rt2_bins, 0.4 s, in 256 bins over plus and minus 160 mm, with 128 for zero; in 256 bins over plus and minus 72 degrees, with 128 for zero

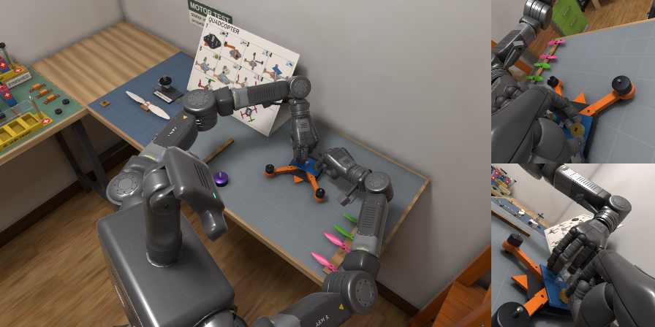R 608 128 46, 0 61 -79, -1 79 61, 0, tips 21 44 80, 17 50 125, 6 43 74, -10 40 66, -22 39 60. L 579 202 46, 1 -1 -100, 37 93 0, 15, tips 15 -32 124, 24 -62 126, 6 -61 125, -10 -42 59, -22 -41 53. Base. Camera -11 -362 935, 37 54 -76, 82 -57 0

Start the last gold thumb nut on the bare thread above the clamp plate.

0 128 127 128 128 128 128 255 128 128 128 128 128 128 128 128 128 128 128 128 128 128 128 128 127 129 128 128 103 209 129 132 129 129 125 129 128 125 129 128 128 128 128 128 128 128 128 128
